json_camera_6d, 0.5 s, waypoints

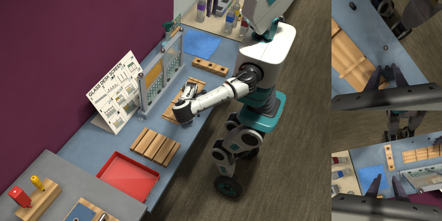R 275 -590 1772, 1 64 77, -75 51 -42, 39. L 134 48 1744, 0 64 77, 51 66 -55, 39. Base. Camera 2108, -1 -64 -77
{"right": {"position": [0.275, -0.590, 1.772], "rotation": [0.657, 0.576, -0.486, -0.753, 0.507, -0.419], "gripper": 0.039}, "left": {"position": [0.134, 0.048, 1.744], "rotation": [0.859, -0.395, 0.325, 0.511, 0.658, -0.553], "gripper": 0.039}, "base": [0.000, 0.000, 0.000]}

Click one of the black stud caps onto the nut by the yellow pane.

{"right": {"position": [0.275, -0.590, 1.772], "rotation": [0.657, 0.576, -0.486, -0.753, 0.507, -0.419], "gripper": 0.039}, "left": {"position": [0.134, 0.048, 1.744], "rotation": [0.863, -0.390, 0.320, 0.505, 0.662, -0.554], "gripper": 0.001}, "base": [0.000, 0.000, 0.000]}
